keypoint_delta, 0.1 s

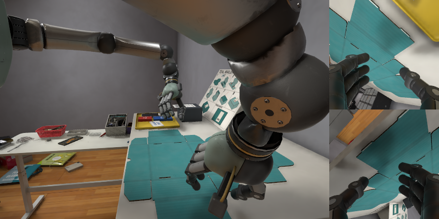R 100 215 307, -6 82 57, -87 -32 37, 53, tips 0 -37 145, 23 33 147, 0 34 147, -23 34 147. L 42 191 739, 6 82 -57, 76 33 56, 53, tips 0 37 145, 23 -34 146, 0 -34 146, -23 -34 146. Base. Camera 269, 0 22 98, 100 1 0

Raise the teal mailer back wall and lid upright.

R500501499505501499497498502t500499500i500502500m500502500r500502500 L504526500506501504499499498t500501500i500498500m500498500r500498500 B500500500
